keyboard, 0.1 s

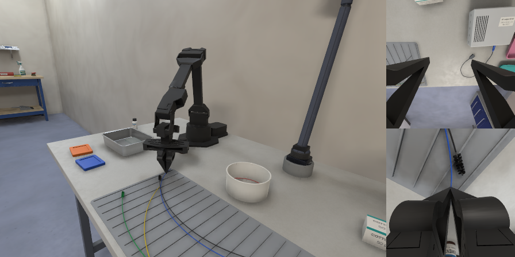R -81 356 638, 2 100 4, -99 1 15, 0. L 378 143 219, 0 100 -7, 64 -6 -76, 66. Camera 373, 1 30 95, 100 -3 0

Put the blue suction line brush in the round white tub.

R> d3 r3 w10 q2
